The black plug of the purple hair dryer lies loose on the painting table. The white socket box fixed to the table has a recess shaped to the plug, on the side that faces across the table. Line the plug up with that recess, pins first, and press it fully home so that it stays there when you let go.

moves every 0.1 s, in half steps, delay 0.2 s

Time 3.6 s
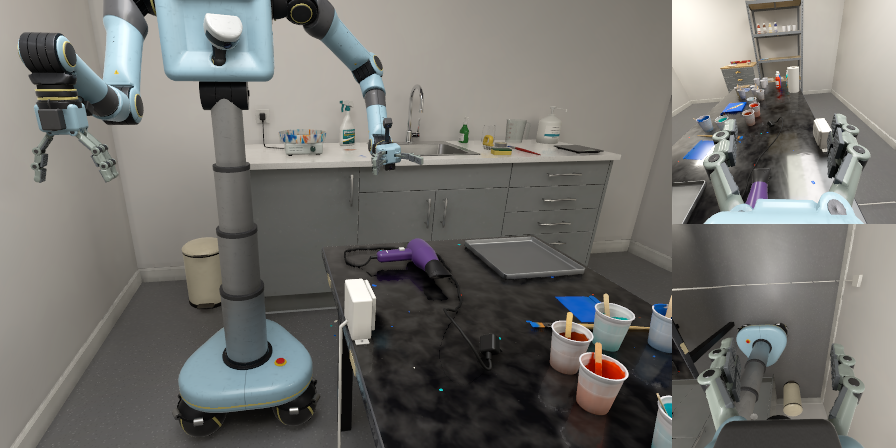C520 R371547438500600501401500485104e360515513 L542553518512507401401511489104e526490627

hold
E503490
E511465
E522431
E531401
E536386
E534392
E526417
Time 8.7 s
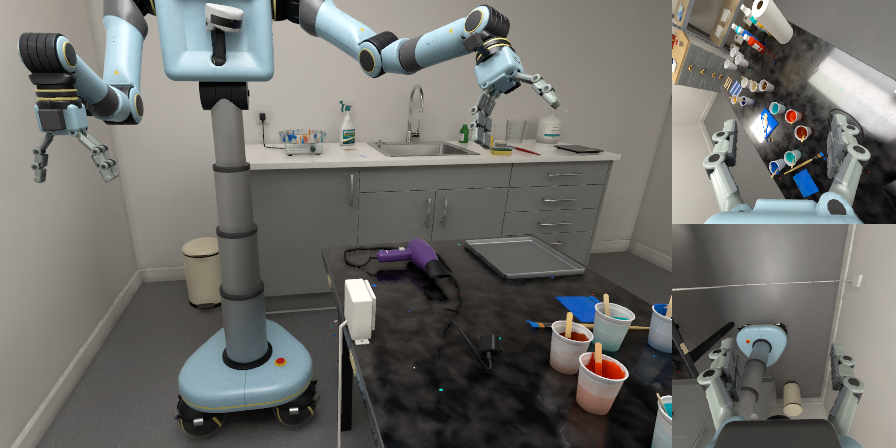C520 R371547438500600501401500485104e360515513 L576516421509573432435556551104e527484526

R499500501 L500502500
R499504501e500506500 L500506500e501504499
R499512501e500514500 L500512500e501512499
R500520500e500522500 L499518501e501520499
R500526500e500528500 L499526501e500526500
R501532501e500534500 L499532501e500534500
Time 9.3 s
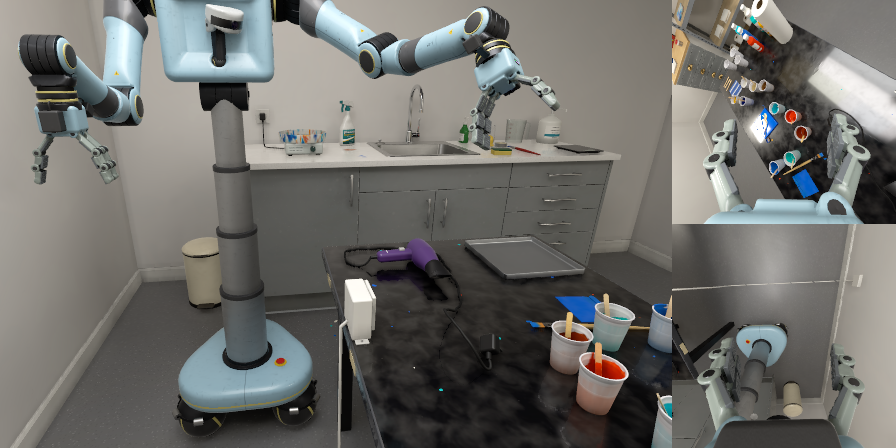C520 R371549438500600501401500485104e360518513 L576519421509573432435556551104e527486526

R500540503e500540500 L500540500e501538499
R499546501e500544500 L500544500e500542500
R500550500e499546501 L500550500e500544500
R500550500e500546503 L499552501e500546500
R500546500e501544501 L500546503e500544500
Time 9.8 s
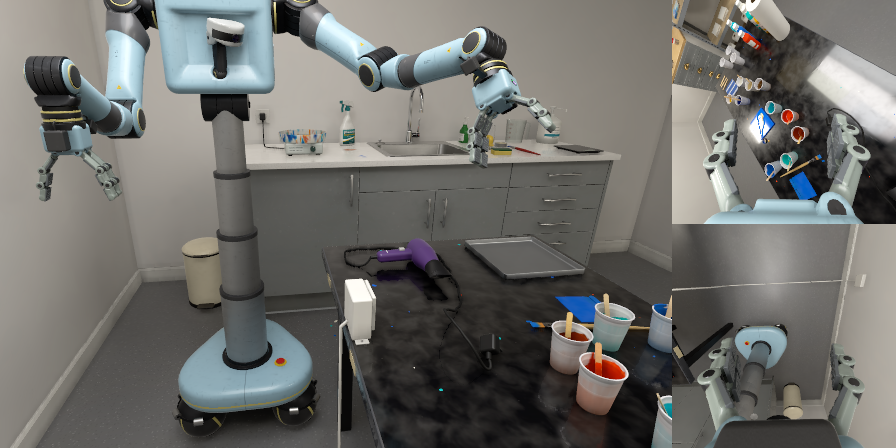C520 R371559438500600501401500485104e360528513 L577528421509573432435556551104e527496526

R499540501e500542500 L500540503e503542500
R499538501e500542500 L500538503e501540499
R499540501e500542500 L499540501e501540499
R500540500e500542500 L500538500e501540499
R500542500e500544500 L500540500e501542499
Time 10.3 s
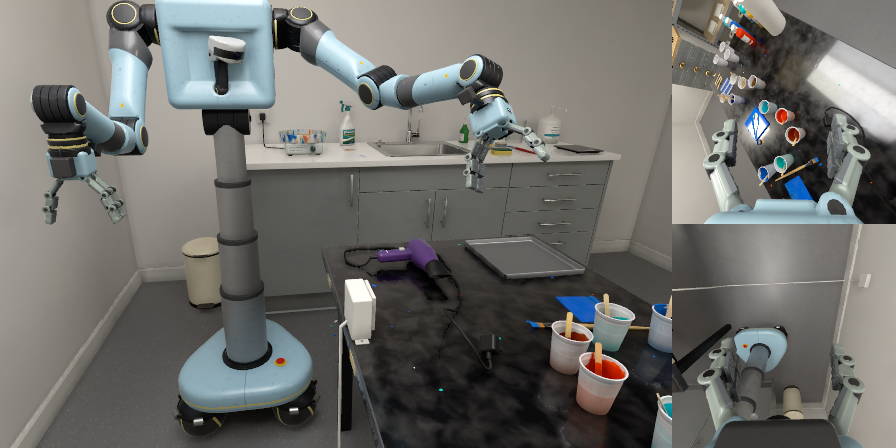C520 R371570438500600501401500485104e360538513 L576540421509573432435556551104e527507526

R501540501e501544499 L500540500e501542499
R501542501e500544500 L499544501e500544500
R500542500e500542500 L499542501e501542499
R499538501e499542499 L500538503e503540500
R499538501e499542499 L500536500e503540500
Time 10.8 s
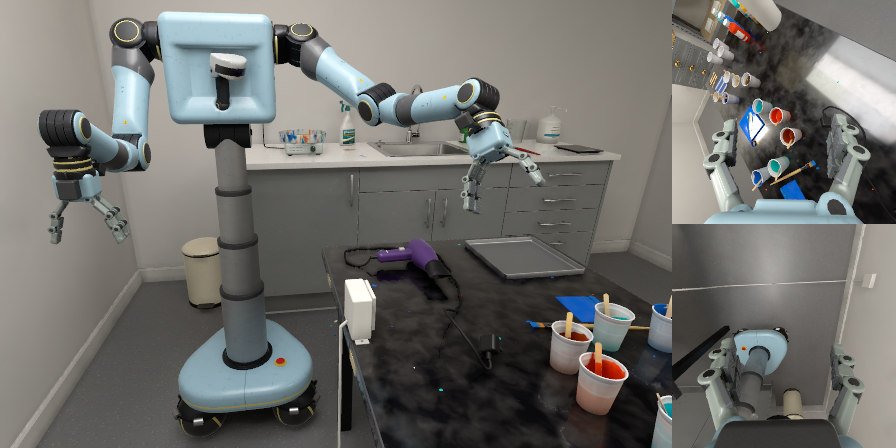C520 R371582438500600501401500485104e360549513 L576552421509573432435556551104e527518526

R500538500e500542500 L499538501e501542499
R500542500e500542500 L499542501e501542499
R500542500e500542500 L501542501e501542499
R500544500e500544500 L501542501e501542499
R500542500e500544500 L499540501e501544499
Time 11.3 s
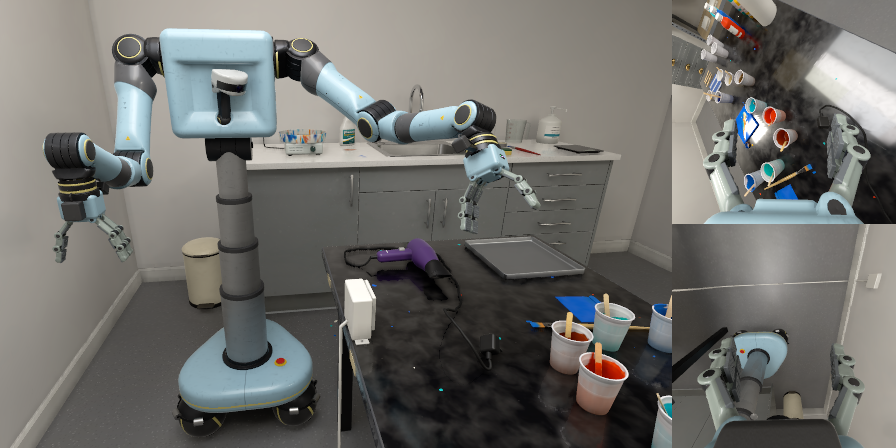C520 R371592438500600501401500485104e360560513 L576561421509573432435556551104e527529526

R499540501e500544500 L499536501e503542500
R500540503e500544500 L499538501e503542500
R500544503e500544500 L500538500e501542499
R500548503503500500500e500544500 L500542500e501542499
R500548503e500544500 L500540500e503542500
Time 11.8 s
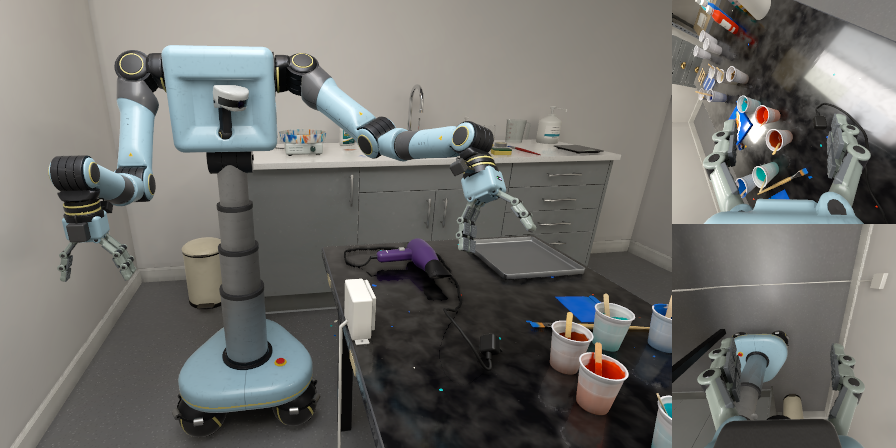C520 R371604439500600501401500485104e360571513 L576573421509573432435556551104e527540526

R499546501e500544500 L500540503e503544500
R500546503e500546500 L500540503e503544500
R499548504501500501500e500546500 L501540501e503544500
R499550504503500500500e500546500 L500542500e501544499
R500550503e500544500 L500540500e503544500
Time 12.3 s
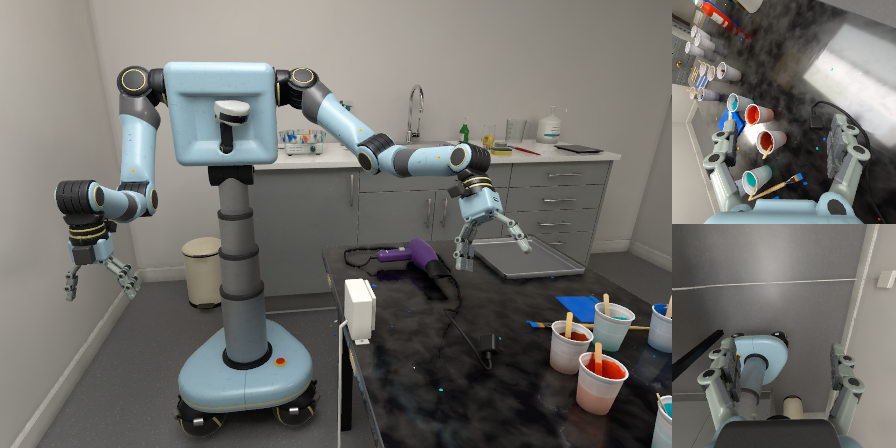C520 R371615439499600502401500485104e360582513 L577582421509573432435556551104e528551526

R500546503e500544500 L499538501e503544500
R499548504501500501500e500544500 L499538501e503542500
R499548504503500500500e500544500 L499538501501500501500e504542499
R499552504503500500500e500546500 L500540500e504544499
R499550504503500500500e500548500 L500540500e504546499
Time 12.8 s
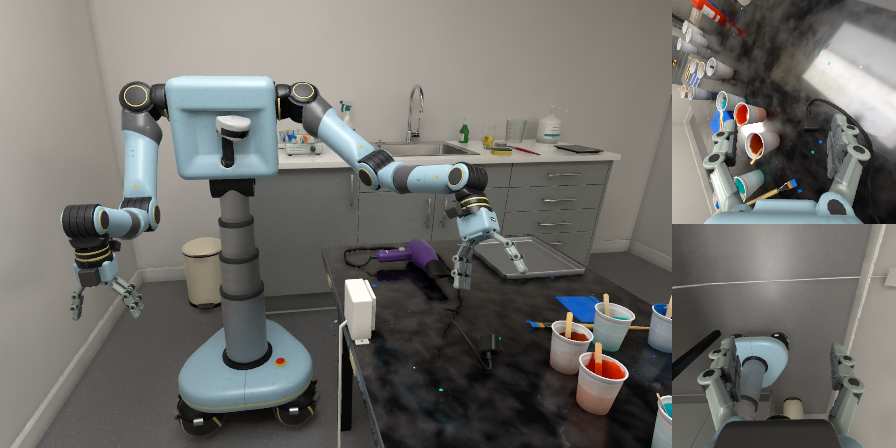C520 R371629440499600504401500485104e360593513 L576594421509573432435556551104e529562527

R500552506e500548500 L500542500e504550501
R500554506503500500500e500548500 L500542500e504550501
R500560506e501550501 L499546501e504552501
R499558504503500500500e500550500 L499544501e506552503
R498556507504500501500e500550500 L500542500e506552503
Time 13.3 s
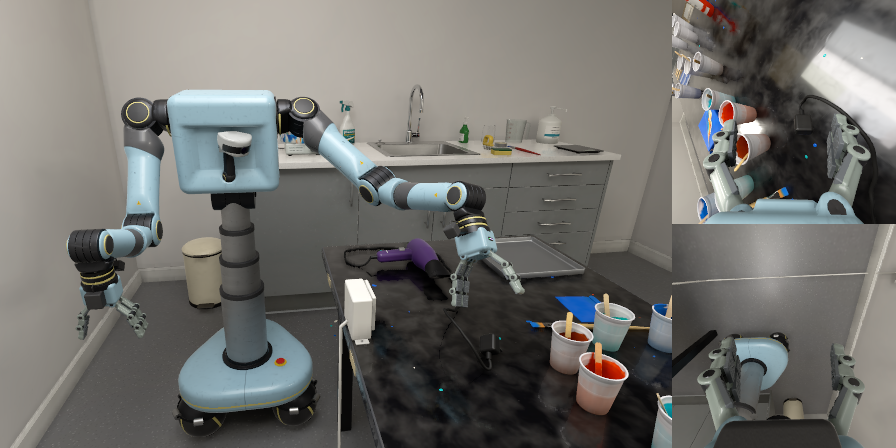C520 R371643441499600507401500485104e360606513 L576605421509573432435556551104e529575527

R498550507e501550499 L501536501e507550502
R500544506503500500500e501548499 L500530500e507548502
R500534503e499538499 L500522500e507538502
R499524501e499524499 L500514500e504524501
R499514501e500512500 L500508500e503512503
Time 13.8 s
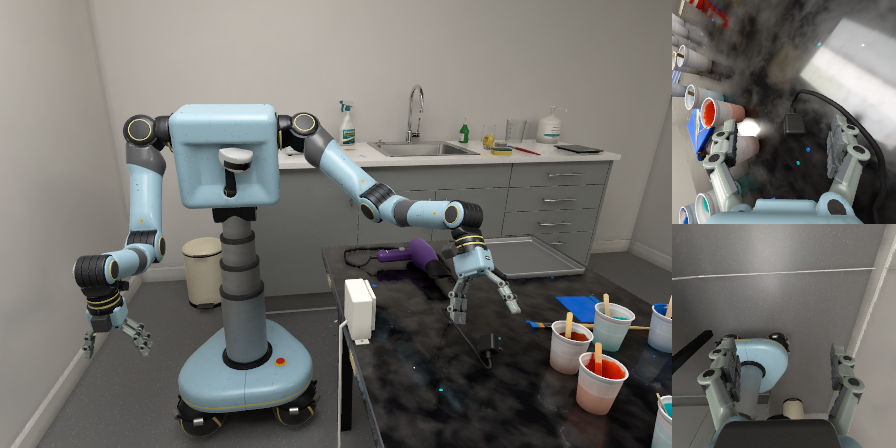C520 R370655442498600509401500485104e360618513 L576613421509573432435556551104e531587527

R500508503
L499502501
hold
hold
L500500500
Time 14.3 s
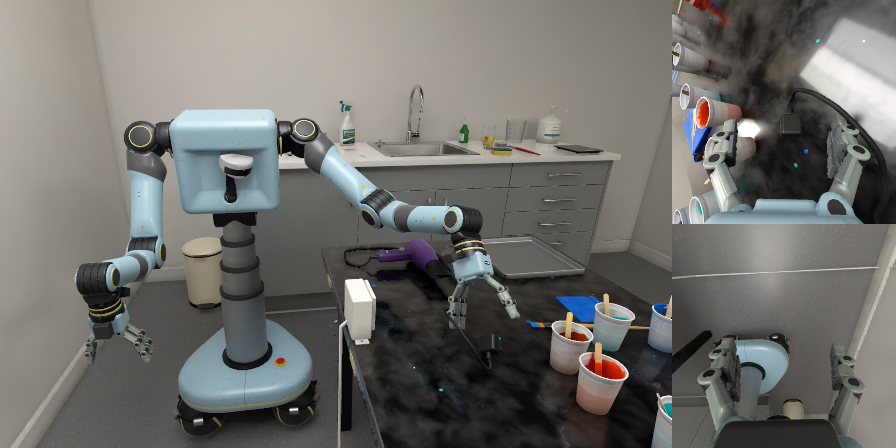C520 R370657442498600509401500485104e360620513 L576615421509573432435556552104e531588527

L500500500499500499460
L500500500497500500460
L500504503497500500460
L500506503496502499460
L499512501496502499466
L500520500494500500500
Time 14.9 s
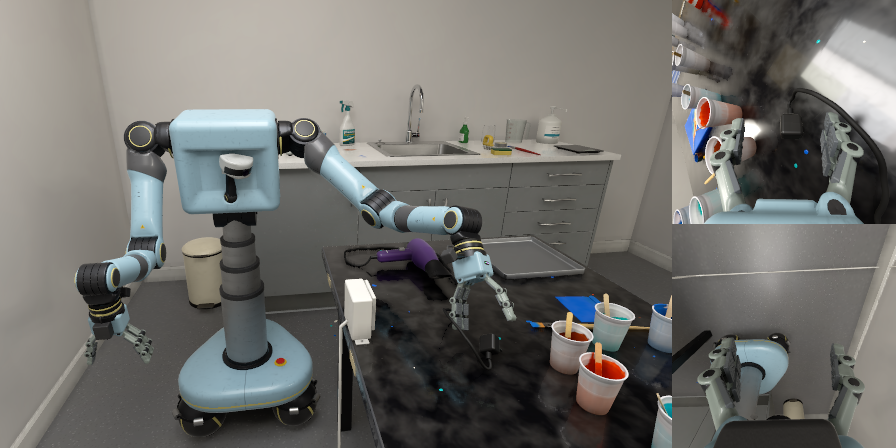C520 R370657442498600509401500485104e360620514 L576615421509572431435557551072e531589528

L500528497494500500500
L500534489
L500534480499500499500
L500524480
L500512489
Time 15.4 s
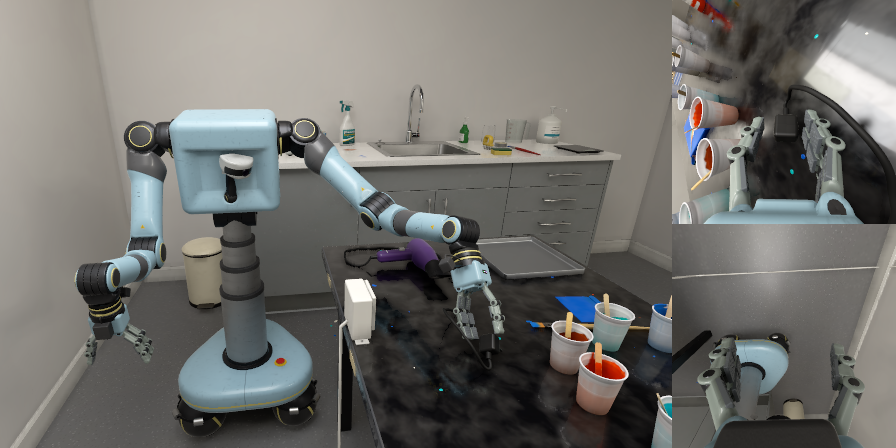C520 R370657442498600509401500485104e360620514 L577623419509569428436559549052e530591527

L499504496
hold
hold
L501502499500500500460
L501502499500500500460
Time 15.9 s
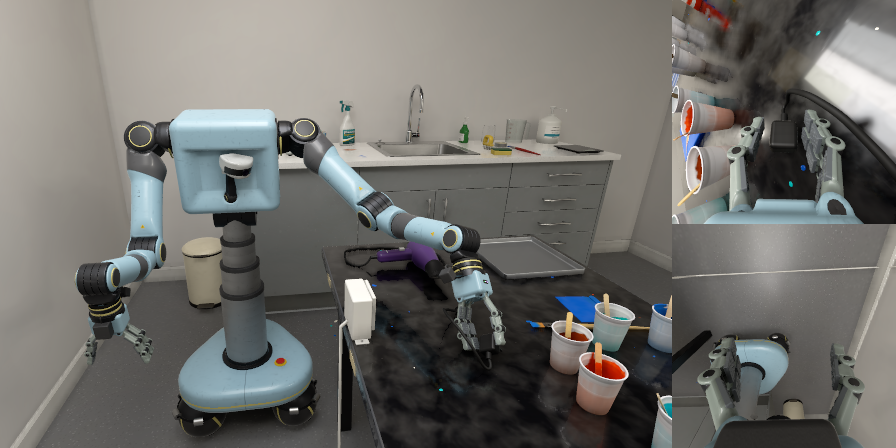C520 R370657442498600509401500485104e360620514 L577624417509569428436559549051e529590525

L500502500500500500460
L499498501499500499460
hold
hold
L500498500
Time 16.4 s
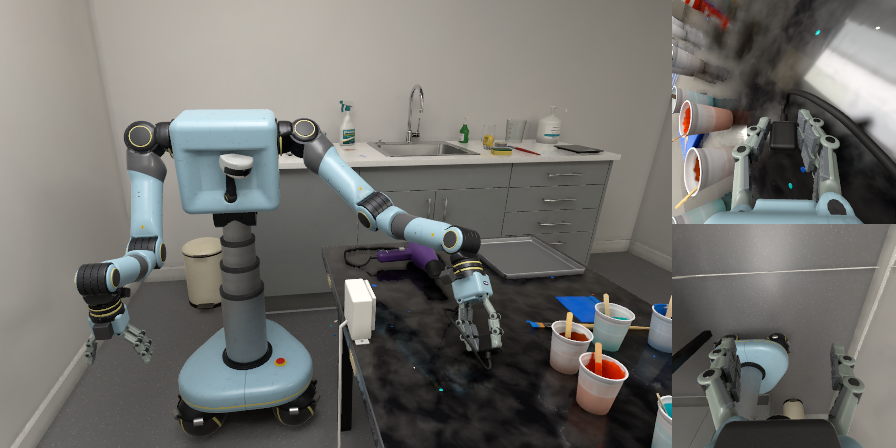C520 R370657442498600509401500485104e360620513 L577625417510569428436560549036e528590525

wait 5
L501496501
hold
hold
hold
R500496500 L499496501
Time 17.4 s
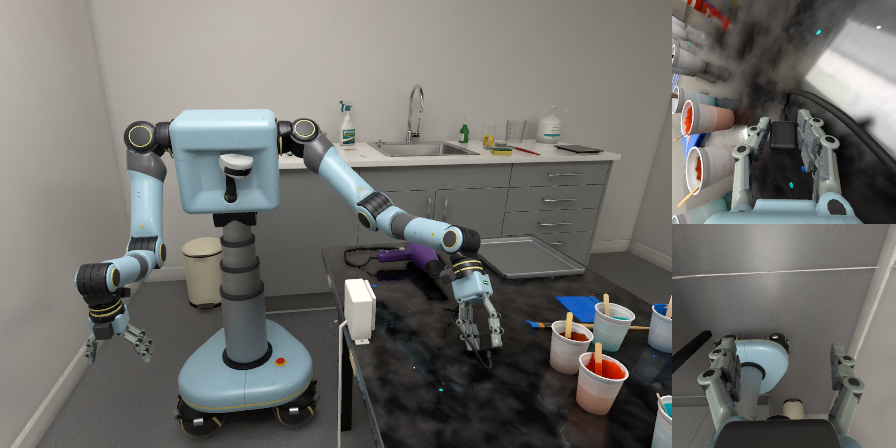C520 R370657442498600509401500485104e360620514 L577624417510569428436560549035e529590525

R500486500e500486497 L499486501e500488500
R499470499e501468499 L500468500499500501500e499468499
R499454499e501454499 L500450500e497450497
R500444500e501450499 L499442501e499446499
R501446501e500450500 L499446501e497448500
R500452500e500452500 L499450501e496448499
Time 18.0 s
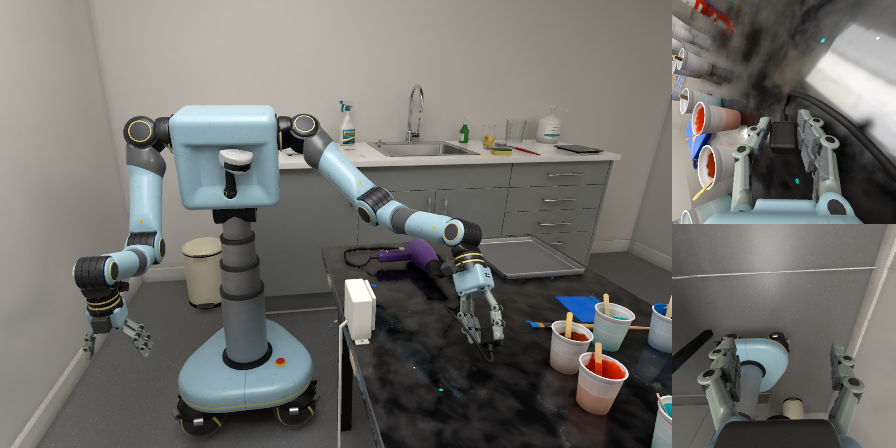C520 R370649442498600509401500485104e360612513 L577615417509569428436560548035e528582525

R499458501e499452501 L499456501e496450499
R499458501e500452503 L499458501e496450499
R500466503e500454503 L499468501e494450497
R500482503e501466504 L500482503501500499500e494462497
hold
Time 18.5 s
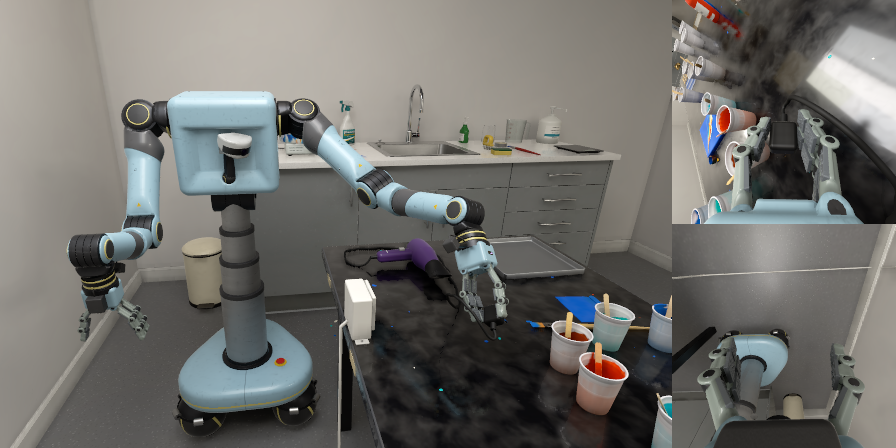C520 R370638442498600509401500485104e360599513 L577605417509569428436560548035e527569525

L500502500
R500498500500500500500
hold
hold
L497496503500498503500
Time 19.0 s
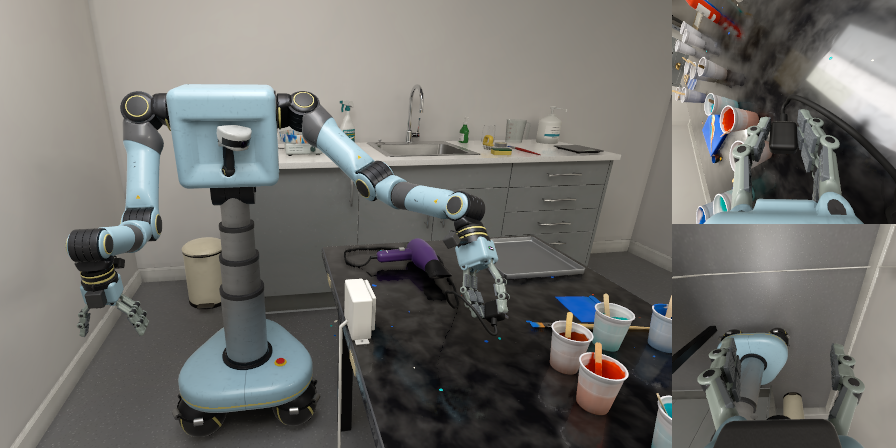C520 R370637442498600510401500485104e360598514 L577604417510569428436560549035e527567524

L493498507501494507500
L487500512504490513500
L481500518505484520500
L476504521508478526500
L471510519508476528500
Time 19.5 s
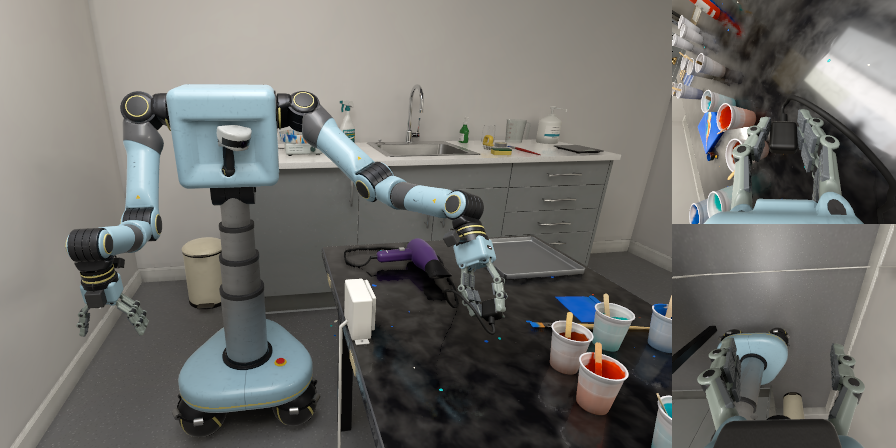C520 R370637442498600510401500485104e360597514 L575604419509571430430554546035e527569526

L471514516509476530500
L476514515509474530500
L480510514511472528500
L483508514511472528500
L483508514511472526500
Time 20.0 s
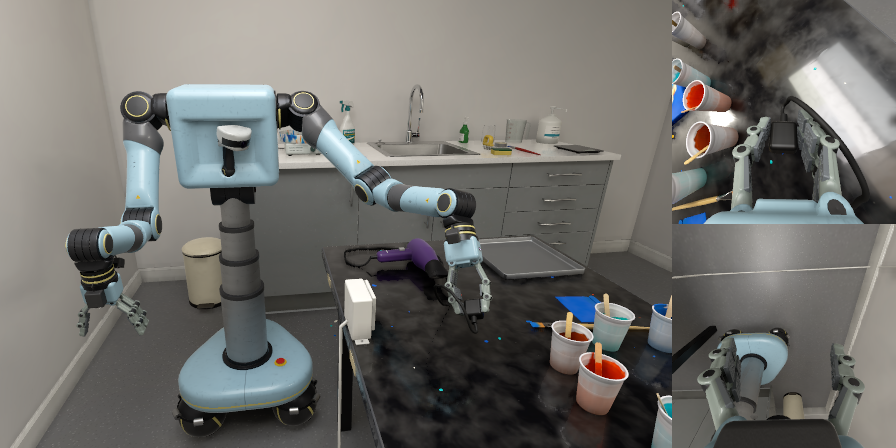C520 R370637442498600510401500485104e360597514 L569607423505577437410531531035e526571528

L483508514511472526500
L483508514511472526500
L486504514511470526500
L486504514512470524500
L486504514514470523500
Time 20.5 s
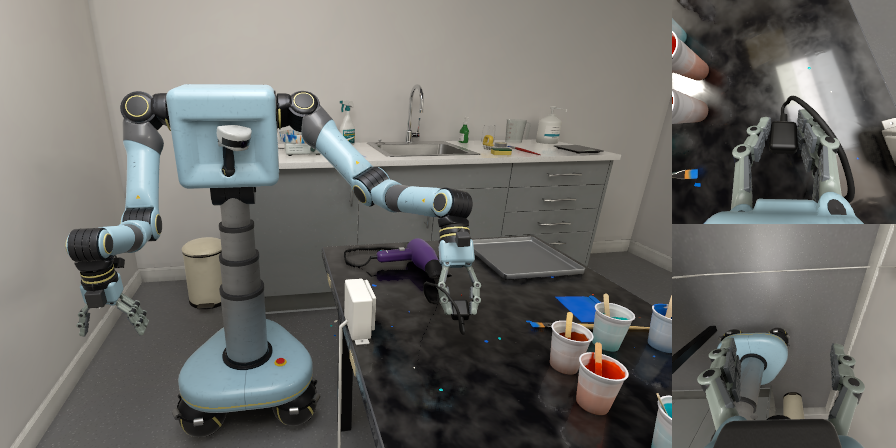C520 R370637442498600510401500485104e360597514 L564610426501583445401507509035e525572527

L484506515512470521500
L484506515512468521500
L484506515512468521500
L486504514514468520500
L486504517515468519500
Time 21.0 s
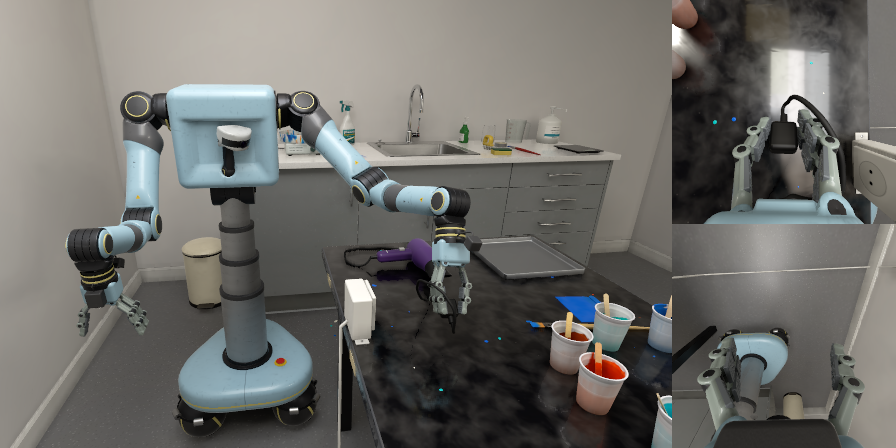C520 R370637442498600510401500485104e360597514 L560612430497589454404485478035e524571526

L487502518515466519500
L487502518514466517500
L486502517514466517500
L486502517514466517500
L487500515515466516500
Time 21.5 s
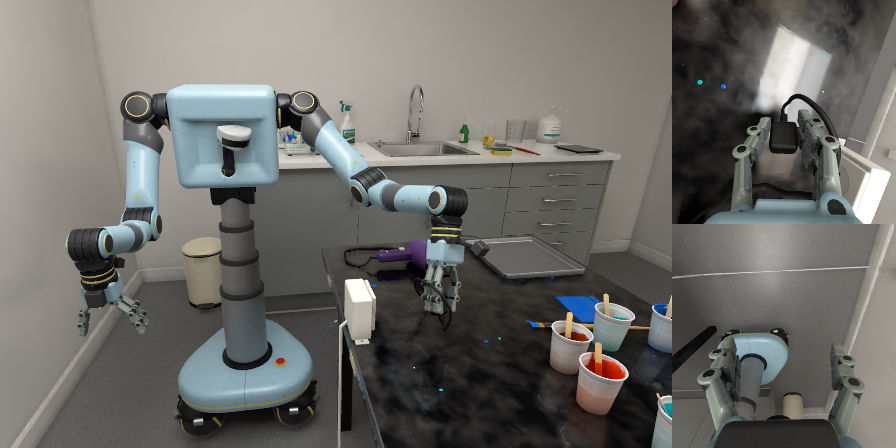C520 R370637442498600510401500485104e360597514 L557613434494593463418475449035e523571525

L488500517514466514500
L487500518515466513500
L487500518515464513500
L486498517515464513500
L488496517515464510500
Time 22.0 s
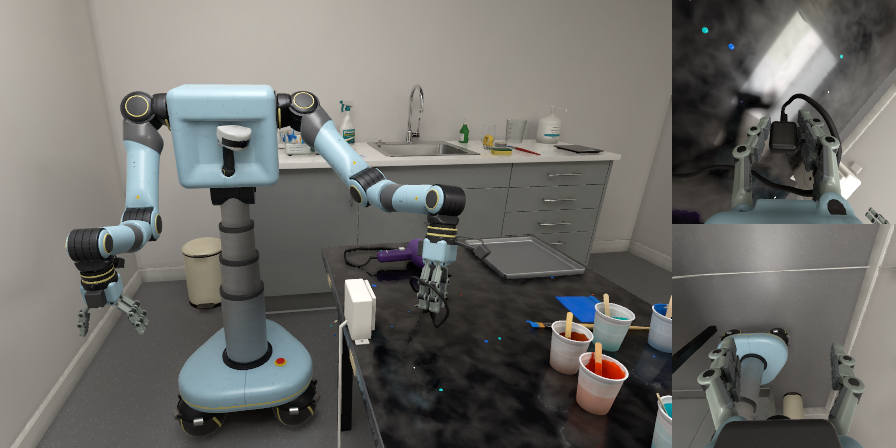C520 R370637442498600510401500485104e360597514 L553614438492596473442473423035e522571524

L490496518517464509500
L488496520517464509500
L487498518517464509500
L487496518515464507500
L488496517515464507500
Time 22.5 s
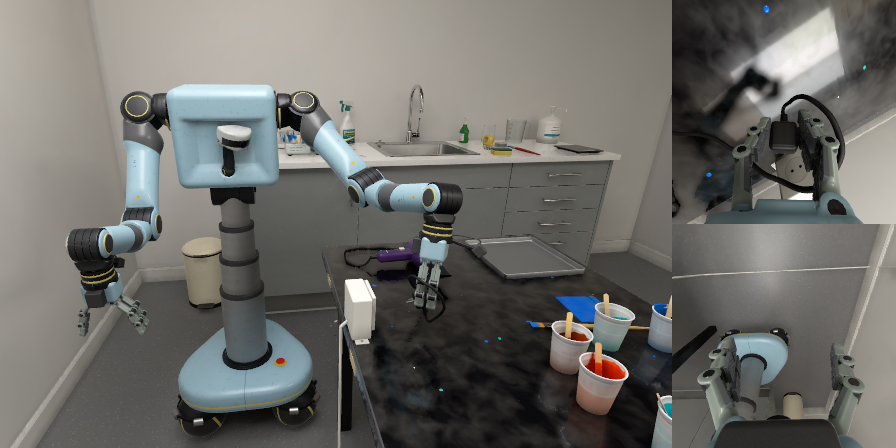C520 R370637442498600510401500485104e360597514 L550614443490598483471481406035e521571523

L485498520515464507500
L483502519517464509500
L477504517517466506500
L473506512515468505500
L476506509511474503500
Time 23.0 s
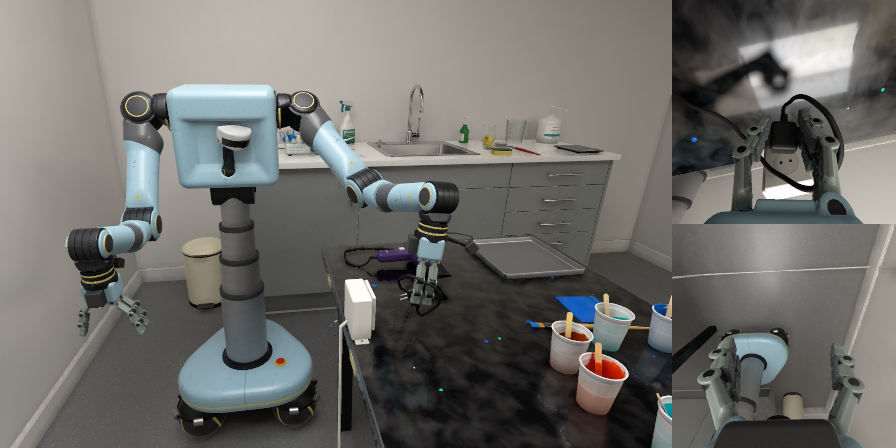C520 R370637442498600510401500485104e360597514 L546614447487599493504493400035e519571522

L483504508508482503500
L491502506
hold
L500498500500500500500
hold
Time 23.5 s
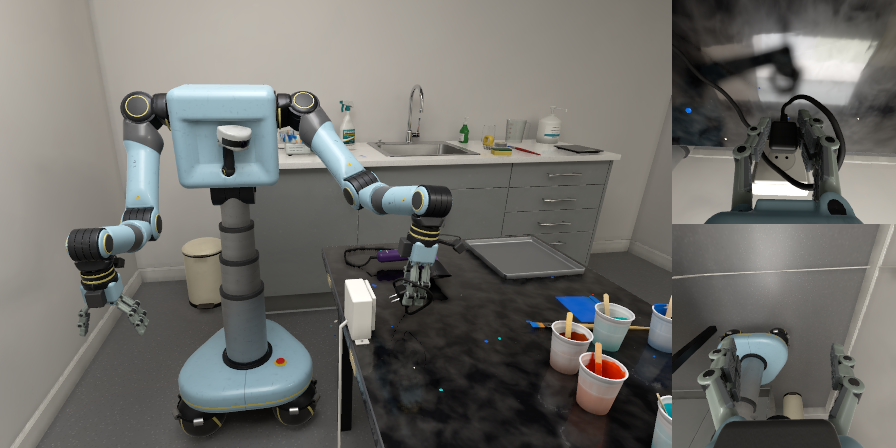C520 R370637442498600510401500485104e360597514 L543615448486599498517500401035e518573521

hold
hold
L494502500498500507500
L489506500498500513500
L482510498497500523500
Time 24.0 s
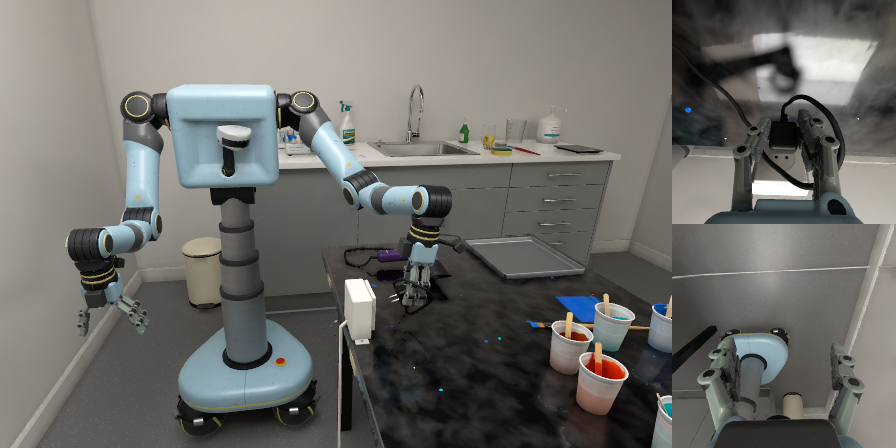C520 R370637442498600510401500485104e360597514 L542616448483599497517500401035e518572521

L477512497495500530500
L475514497494498534500
L475514497494498534500
L479510498495500527500
L486506497498500518500
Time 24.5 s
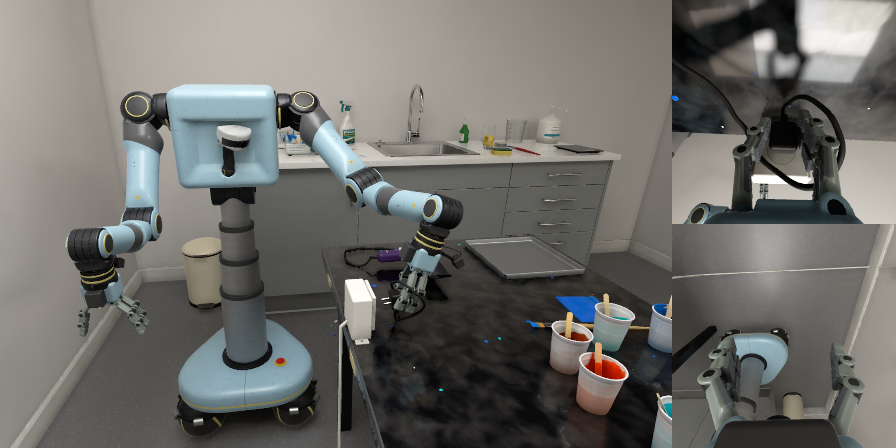C520 R370637442498600510401500485104e360597514 L536620447458591493517500402035e520570521

L493502498498500510500
hold
L499498501
hold
hold
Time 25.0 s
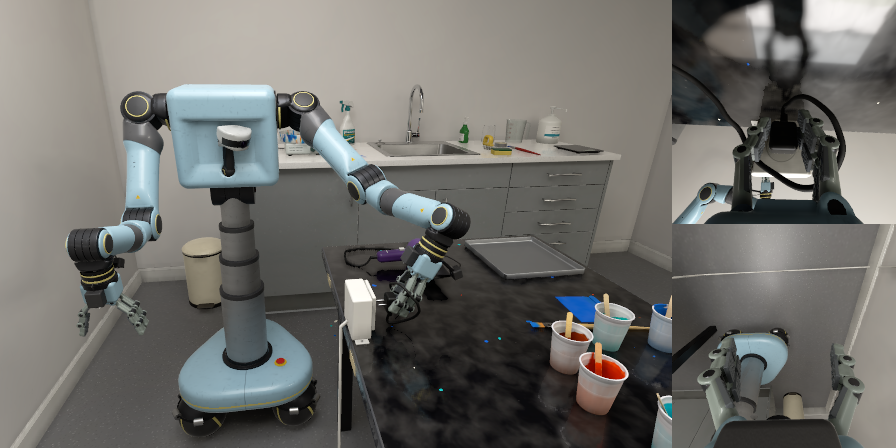C520 R370637442498600510401500485104e360597514 L535620447453588492517500402035e521568520

hold
L496500501
L493502501500502500500
L490502501
L490502501
L489502500
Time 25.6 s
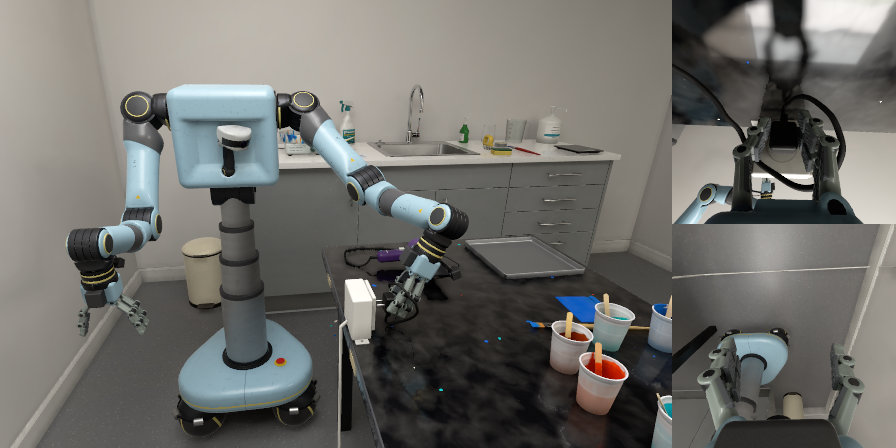C520 R370637442498600510401500485104e360597514 L533621447453588492516500401035e520569520

L489502500
L489500500
L489498500
L490498498
L490498498
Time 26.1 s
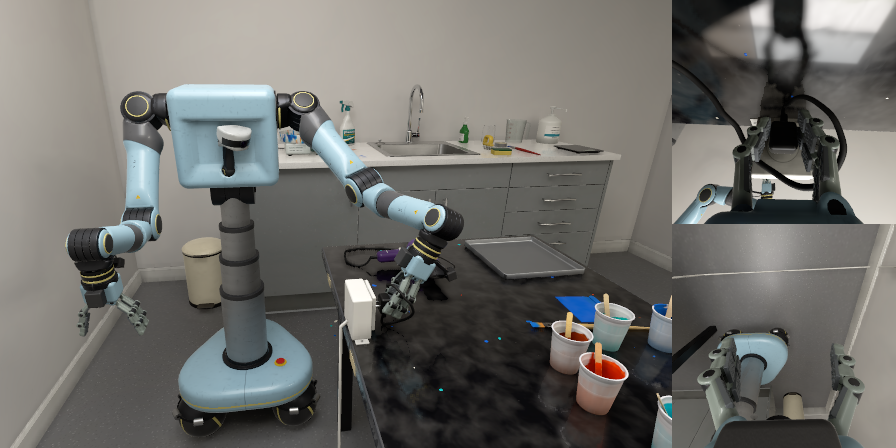C520 R370637442498600510401500485104e360597514 L531621446453588492517500401035e519571521

L492498500
L494498500501500501500
L494498500
hold
L493498498
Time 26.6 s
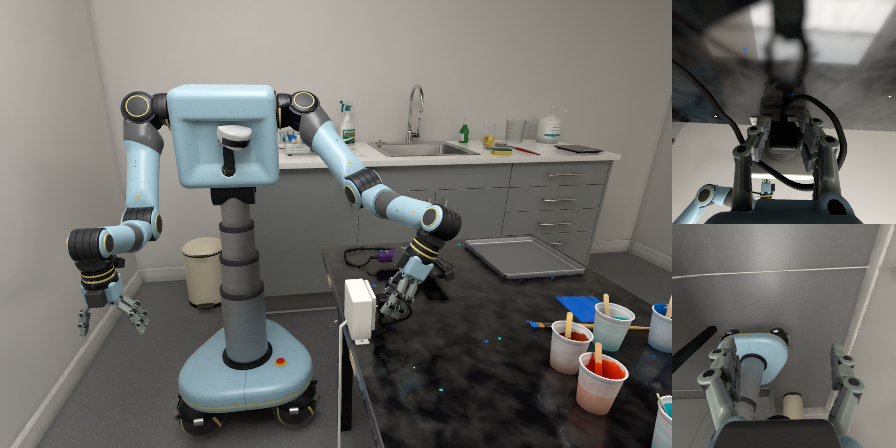C520 R370637442498600510401500485104e360597514 L530621446453588493517501401035e519571520

L484498498
L475498497
L468498495
L465498495
L459498495
L452498493
